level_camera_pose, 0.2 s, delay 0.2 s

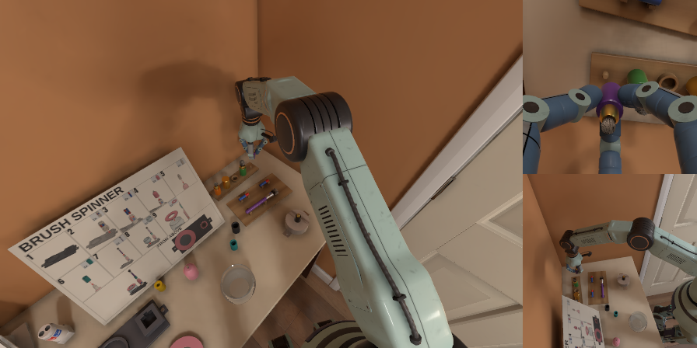R -32 612 617, 0 100 2, -92 1 -40, 15, tips 0 -16 147, 14 8 146, -13 8 146. Base. Camera 728, 0 77 64, 100 0 0
R492653404500600502408501460015t500500500i500500500m500500500 B500500500

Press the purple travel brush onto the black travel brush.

R505650385498599511408502460000t500515492i482490489m518488488
